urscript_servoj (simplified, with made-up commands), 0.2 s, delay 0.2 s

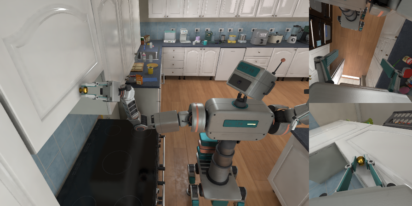R joints 24 80 45 94 -142 49 -79, 423 -800 1623, 79 -39 47, -51 0 86, 28. L joints 149 39 -92 99 -99 151 -172, 328 219 1374, 0 0 -100, 0 100 0, 144. Torso joints 303. Camera 1022 -493 1954, -84 -5 -54, -5 100 -1
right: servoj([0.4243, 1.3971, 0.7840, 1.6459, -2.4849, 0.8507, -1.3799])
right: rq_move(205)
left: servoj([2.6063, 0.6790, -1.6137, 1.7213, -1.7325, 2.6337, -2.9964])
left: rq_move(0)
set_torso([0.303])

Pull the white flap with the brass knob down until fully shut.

right: servoj([0.4239, 1.4013, 0.7881, 1.6091, -2.4704, 0.8246, -1.4127])
right: rq_move(255)
left: servoj([2.6049, 0.6714, -1.6094, 1.7203, -1.7300, 2.6328, -2.9889])
